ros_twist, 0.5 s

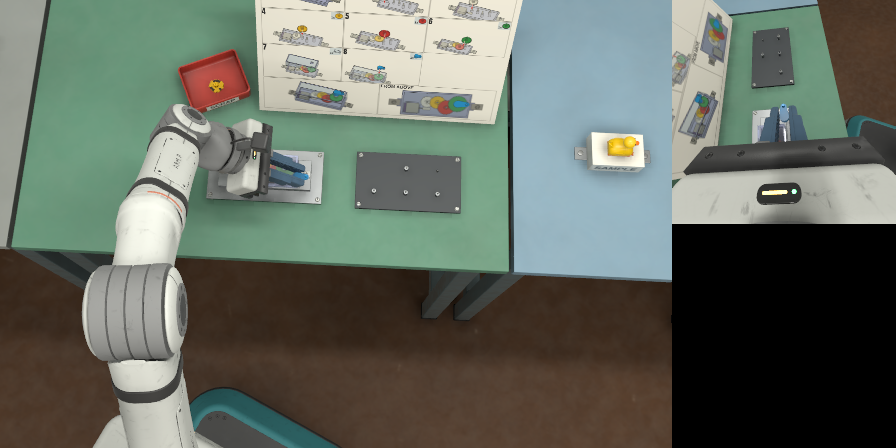R 607 143 92, 31 -64 -71, -90 -43 0, 13. Camera 281 -100 1291, 23 12 -97, 48 -88 1

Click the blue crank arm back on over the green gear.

twist: {linear: {x: 0.029, y: 0.060, z: -0.029}, angular: {x: 0.00, y: 0.00, z: 0.00}}
gripper: {position: 0.000}
